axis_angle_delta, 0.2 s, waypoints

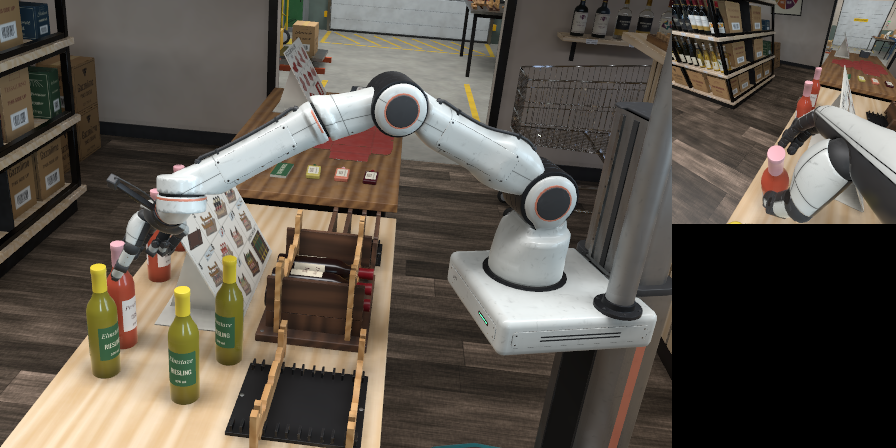R 871 -163 201, 49 -9 -87, -17 -98 0, 76, tips 21 18 176, 34 115 178, 9 115 178, -14 57 94, -30 55 84. Base. Camera 732 1192 897, -20 -89 -41, -98 19 6

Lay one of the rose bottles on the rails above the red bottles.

position: 0.0 0.0 -0.9; gripper: 7.6; thumb: 0.0 0.0 0.0; index: 0.0 0.0 0.0; middle: 0.0 0.0 0.0; ring: 0.0 0.1 0.0; little: 0.0 0.0 0.0
base: 0.0 0.0 0.0
